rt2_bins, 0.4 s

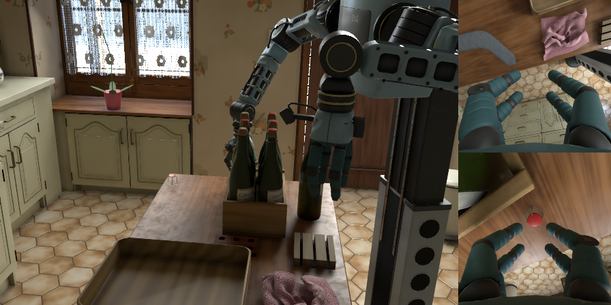R 314 -417 70, 0 1 -100, 73 -68 0, 32, tips 19 -24 131, 19 24 131, -19 24 131, -19 -24 131. L 308 439 393, 0 0 -100, -52 -85 0, 38, tips 19 27 131, 19 -27 131, -19 -27 131, -19 26 131. Base. Camera 585 1169 724, -13 -93 -34, -99 14 1

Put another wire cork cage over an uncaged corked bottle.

0 126 129 119 126 128 93 181 128 128 128 128 128 128 128 128 128 128 128 128 128 128 128 128 128 128 168 128 128 128 128 128 128 128 128 128 128 128 128 128 128 128
